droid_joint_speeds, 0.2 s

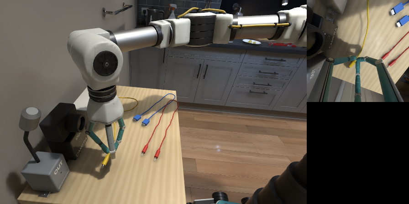R joints 84 9 -86 58 -98 88 49, 625 53 40, 0 -1 -100, -100 1 0, 2, tips 0 -12 198, 0 1 199, -8 5 198. Torso joints 364. Camera 481 338 445, 9 -81 -58, -99 -15 6

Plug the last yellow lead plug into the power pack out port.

[0.08, 0.34, 0.05, 0.31, 0.02, 0.06, 0.44, 1.00, 0.000, 0.000, 0.000, 0.000, 0.000, 0.000, 0.000, 0.000, 0.000, 0.000]
